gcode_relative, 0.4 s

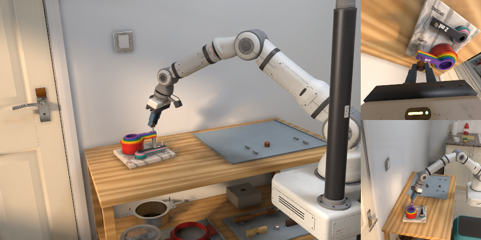R 657 459 129, 33 26 -90, -61 79 0, 21. Base. Camera -833 854 571, 91 -32 -27, -34 -94 -6

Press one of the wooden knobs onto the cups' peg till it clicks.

G91 G1 X0.1 Y0.1 Z-11.2 A-0.1 B-0.5 C0.0 S10.9
